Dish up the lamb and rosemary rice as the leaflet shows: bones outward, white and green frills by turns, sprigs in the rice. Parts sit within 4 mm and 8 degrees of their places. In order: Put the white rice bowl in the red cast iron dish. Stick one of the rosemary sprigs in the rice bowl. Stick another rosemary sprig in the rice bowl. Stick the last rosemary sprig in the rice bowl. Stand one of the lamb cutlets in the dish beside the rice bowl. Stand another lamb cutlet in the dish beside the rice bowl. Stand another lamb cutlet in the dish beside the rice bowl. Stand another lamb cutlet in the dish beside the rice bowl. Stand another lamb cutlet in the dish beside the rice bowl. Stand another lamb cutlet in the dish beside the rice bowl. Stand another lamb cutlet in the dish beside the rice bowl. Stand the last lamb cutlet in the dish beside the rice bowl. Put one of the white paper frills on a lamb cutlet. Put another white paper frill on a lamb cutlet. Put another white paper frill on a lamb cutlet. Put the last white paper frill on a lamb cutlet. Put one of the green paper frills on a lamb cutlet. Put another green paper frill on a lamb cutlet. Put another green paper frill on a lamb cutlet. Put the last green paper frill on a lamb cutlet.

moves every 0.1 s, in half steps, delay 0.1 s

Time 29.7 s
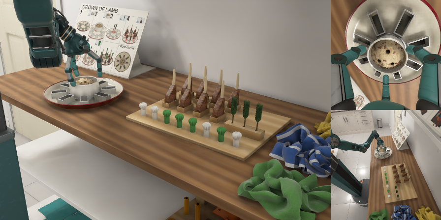C523 R423613604515599503401515492101t500441652i551529652m448530652e412574538

R570442471482484498500t500504500
R596448459478482498500t500506500
R615460447476482499500t500508500
R621468441477486500500t500510500
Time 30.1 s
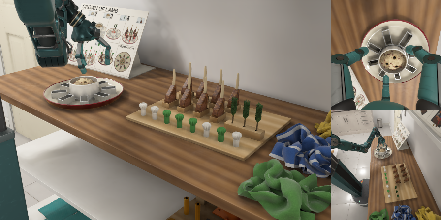C523 R436601599516599495403514481102t500447652i553530653m445532652e418574539

R624476437480492503500t500511500
R622480433482496505500t500511500
R622482432484500504500t500511500
R621482430489504504500t500512500
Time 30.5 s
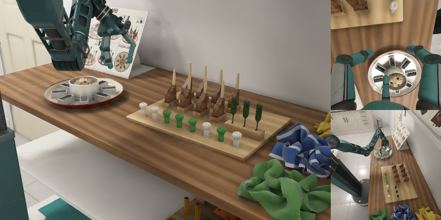C523 R461595586514597482404509473094t500459652i554531652m445532652e430576536

R620484428494508507500t500512500
R619484424497510508500t500506500i499499500m501499500
R617484420498512507500t500504498i489494500m511494500
R615484419503516507500t500502500i498499500m502499500
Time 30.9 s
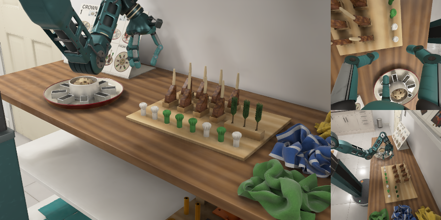C523 R485592571508597476403502477085t500473652i553531652m445532652e445577532

R614484417507518506500t500504500i495497500m505497500
R613484416510518505500i494497500m506497500
R611486414514516503500i490494500m510494500
R610488413518516502500i490494500m510494500
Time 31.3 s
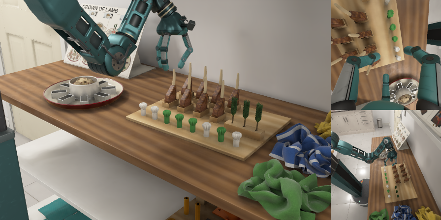C523 R509589554500598479401498489073t500476652i547527652m451528652e460576525

R609490411520518501500i490494500m510494500
R608496409523518498500i490494500m510494500
R605504410524516495500i490494500m510494500
R597516413525514492500i489494500m511494500
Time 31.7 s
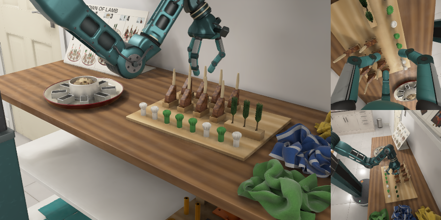C523 R531587536497600493400497501054t500477652i535520653m464521653e474573513

R578530429523512493500i489494500m511494500
R557542448519510495500i491495500m511494500
R532548471511506496500t500508498i491495497m508495497
R515544488t500500501i498499500m502499500
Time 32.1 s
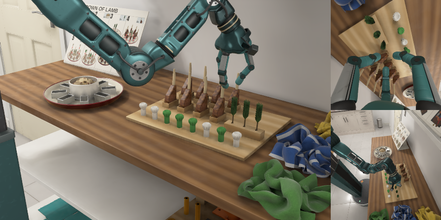C523 R548593522500600509400499509035t500477652i523513653m476514653e479574500

R502528499t500501500i497498499m503498499
Rt500496501i501501501m500500501
hold
hold
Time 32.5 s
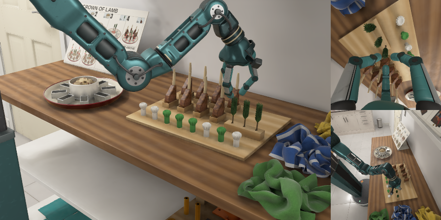C523 R550599520502599511401501510027t500479652i519511652m480511652e478576498

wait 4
R498500501
hold
hold
hold
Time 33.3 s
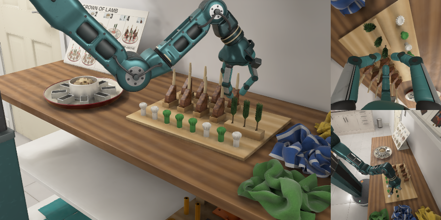C523 R550599520502599511401501510029t500477652i520511652m480512652e477576498

R504518505496502501500t500505500i496498500m504498500
R507536508493502505500
R505542509t500505500
R504536505t500505500i496498500m504498500
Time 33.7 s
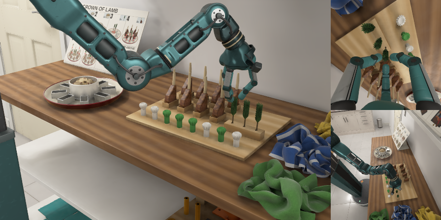C523 R550603521500600508401499511022t500481652i517510652m483510652e477576499

R501522502t500505500i496498500m504498500
Rt500505500i496498500
Rt500505500i496498500m504498500
Rt500501500i498499500m500500501
